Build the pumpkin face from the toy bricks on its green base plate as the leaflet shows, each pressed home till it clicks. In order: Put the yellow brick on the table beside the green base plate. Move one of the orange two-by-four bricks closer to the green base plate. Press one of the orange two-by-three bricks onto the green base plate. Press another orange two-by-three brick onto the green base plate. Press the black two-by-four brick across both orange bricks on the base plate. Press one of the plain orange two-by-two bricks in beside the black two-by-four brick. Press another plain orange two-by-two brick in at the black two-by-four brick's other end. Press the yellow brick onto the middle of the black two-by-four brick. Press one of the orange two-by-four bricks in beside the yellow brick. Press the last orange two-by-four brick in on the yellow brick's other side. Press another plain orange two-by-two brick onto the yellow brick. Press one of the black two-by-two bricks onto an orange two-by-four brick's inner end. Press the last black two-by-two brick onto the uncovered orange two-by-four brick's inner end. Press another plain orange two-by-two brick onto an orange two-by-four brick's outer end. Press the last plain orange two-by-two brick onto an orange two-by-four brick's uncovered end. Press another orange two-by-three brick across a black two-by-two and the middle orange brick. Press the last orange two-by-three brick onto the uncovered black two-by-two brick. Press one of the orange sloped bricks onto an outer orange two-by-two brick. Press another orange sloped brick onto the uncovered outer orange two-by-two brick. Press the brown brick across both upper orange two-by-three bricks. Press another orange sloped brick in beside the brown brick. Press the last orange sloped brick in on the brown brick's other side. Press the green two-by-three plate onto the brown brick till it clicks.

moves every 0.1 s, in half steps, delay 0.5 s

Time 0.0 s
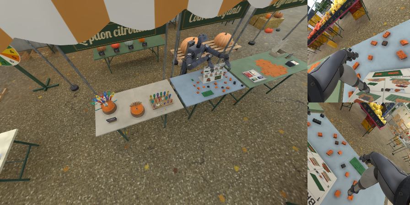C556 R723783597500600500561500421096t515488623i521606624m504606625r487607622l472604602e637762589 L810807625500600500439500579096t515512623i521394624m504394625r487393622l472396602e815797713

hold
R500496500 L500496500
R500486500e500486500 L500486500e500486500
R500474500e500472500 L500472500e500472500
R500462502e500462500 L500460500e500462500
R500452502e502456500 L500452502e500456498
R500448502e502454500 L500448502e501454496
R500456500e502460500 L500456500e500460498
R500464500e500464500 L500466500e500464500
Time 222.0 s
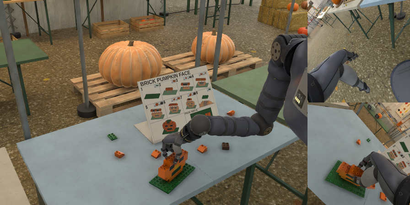C528 R517694493499600500423499564014t514526624i515566625m506545562r490543556l478542551e607666514 L597703379506600503598494517096t515512623i521394624m504394625r487393622l472396602e694630386

R502496501t500498500i500503500
R505476503t500497500i500503500e493498508
R511456513t500493500i500507500m500499503r500499502l500499501
R533460539500502500500t500490500i500511500m500499506r500496503l501497503
R557482566500506500500t501493500i501508500m500500507r500499505l501498505
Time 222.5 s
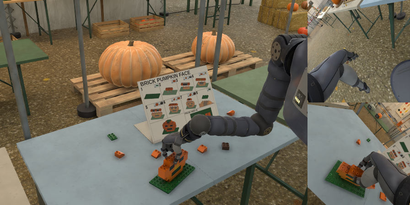C528 R517694493499600500423499564016t514525624i515566625m506545562r490543556l478542551e607666514 L597703379506600503598494517096t515512623i521394624m504394625r487393622l472396602e694630386

R573508587500508500500m500500506r500499504
R581526593500510500500m500500505r500501505l500500502
R580540595501510498500m500499504l500500502e605464559
R577548591501510498500i499500500r500500503e602456555
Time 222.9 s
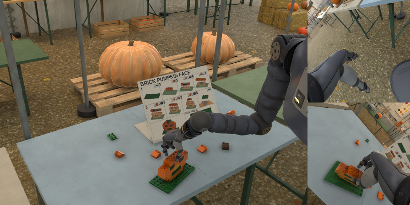C528 R519688495499600500423499564025t514519624i515573625m506544564r490542557l478541552e608665517 L597703379506600503598494517096t515512623i521394624m504394625r487393622l472396602e694630386

R575550588501510498500r500500502l501500502
R572548584500508500500m500500501
R565542576500506500500r500499501l500500502
R555538565500506500500r500499501
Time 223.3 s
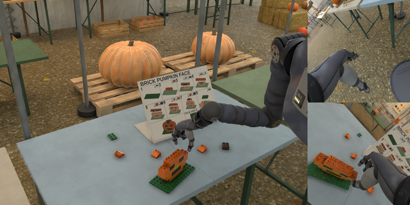C528 R532690511499600500427500568033t515514624i516579625m506544571r490541562l479539556e623663526 L597703379506600503598494517096t515512623i521394624m504394625r487393622l472396602e694630386

R538536547l500500501
R525534530
R513520514
hold
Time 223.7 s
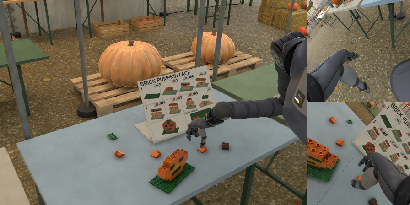C528 R550701532500600499432500573033t515514624i515579625m506543574r490541565l479539558e647650537 L597703379506600503598494517096t515512623i521394624m504394625r487393622l472396602e694630386

hold
hold
R501516498t500505500i500495500e496504500
R503530499500502500500e496506495
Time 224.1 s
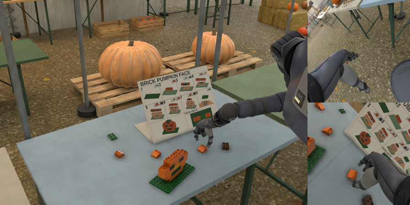C528 R557708541500600499433500574033t515514624i515579625m506543574r490540566l479539559e653646538 L597703379506600503598494517096t515512623i521394624m504394625r487393622l472396602e694630386

R503532499t500505500i501495500
R500526500t500504500i500494500
R500516500t500504500
R500508500t500504500i500495500
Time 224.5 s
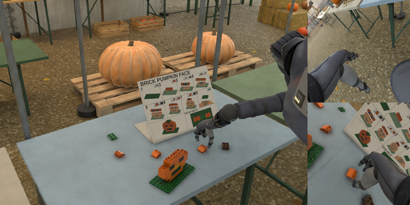C528 R558709541500600500433500574032t515514624i515579625m506543574r490540566l479539559e653646538 L597703379506600503598494517096t515512623i521394624m504394625r487393622l472396602e694630386

Rt500504500i500494500
Rt500504500i500494500
Rt500504500i500494500
Rt500507499i501492498m500500499
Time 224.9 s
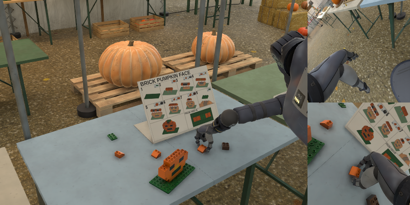C528 R558715541500600500434500575022t515521624i515571626m507543574r490540566l479539559e653648536 L597703379506600503598494517096t515512623i521394624m504394625r487393622l472396602e694630386

Rt502521494i504479493m500500497r500500498l500501498
R500496500t503534487i506468485r500500497l501500497
R499472497t504536485i506467484m500500497r500500497l501501497
R493446492t504537485i506465483m500500497r500500497l501501498
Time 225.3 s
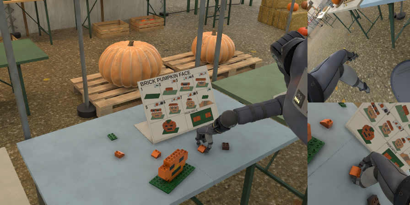C528 R558715541500600500434500575017t515523625i515567626m507543574r490540566l479539559e653648536 L597703379506600503598494517096t515512623i521394624m504394625r487393622l472396602e694630386

R474434472501496498500m500500497r500500497l501500498
R455432449501494498500m500500497r500500497l500500498e455524502
R437434428500492500500m500500497r500500497l500500498e433540492
R429438419500492500500e415548480
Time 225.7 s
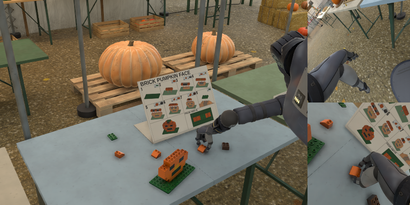C528 R558713541500600500434500575014t515525624i516565625m507543571r490540563l479539557e653647537 L597703379506600503598494517096t515512623i521394624m504394625r487393622l472396602e694630386

R426440415500492500500m500500497r500501497l500501498e402550470
R427440413500492500500
R425450412500490500500
R423462409498490499500m500501498r499501499l500501499
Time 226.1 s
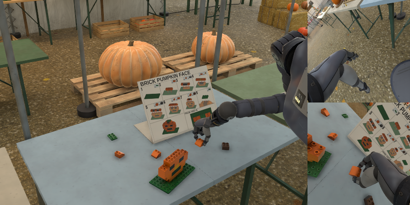C528 R550699531500600500431500573014t515525624i515565625m507544567r490540560l479540554e645652537 L597703379506600503598494517096t515512623i521394624m504394625r487393622l472396602e694630386

R423480409498490499500
R424492411500492500500
R432500421500494500500r500502499l500500499e419506448
R442502431500496500500e428498469
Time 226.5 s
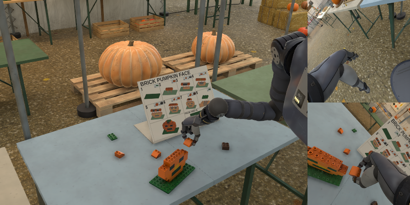C528 R536688515500600500428500569014t515525624i515565625m507544565r490541557l479541552e629659531 L597703379506600503598494517096t515512623i521394624m504394625r487393622l472396602e694630386

R457512450e445492492
R470518467500498500500e466494495
R486514483e487498495
R497504494
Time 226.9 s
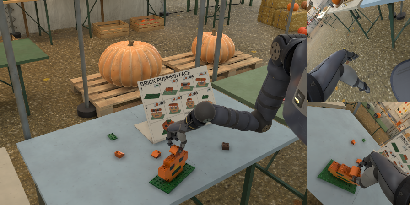C528 R518684494501600500423500564015t515525624i515565625m507545563r490542556l478542551e603665516 L597703379506600503598494517096t515512623i521394624m504394625r487393622l472396602e694630386

hold
hold
R499508502497500501500
R499516502496500503500
